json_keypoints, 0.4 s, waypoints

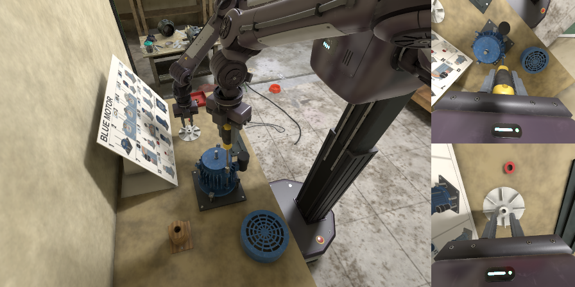R 534 -337 64, 1 0 -100, -100 1 -1, 26. L 448 56 359, -2 0 -100, -58 82 1, 32. Base. Camera 577 473 821, -14 -65 -75, -97 25 -3
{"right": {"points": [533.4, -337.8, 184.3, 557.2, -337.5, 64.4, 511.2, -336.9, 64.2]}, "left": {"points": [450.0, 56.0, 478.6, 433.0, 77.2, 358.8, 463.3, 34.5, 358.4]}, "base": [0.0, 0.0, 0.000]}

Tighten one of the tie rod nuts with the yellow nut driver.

{"right": {"points": [533.6, -337.7, 184.6, 557.4, -337.4, 64.7, 511.3, -336.8, 64.4]}, "left": {"points": [449.1, 59.2, 476.0, 451.2, 69.2, 356.0, 444.2, 50.4, 356.0]}}
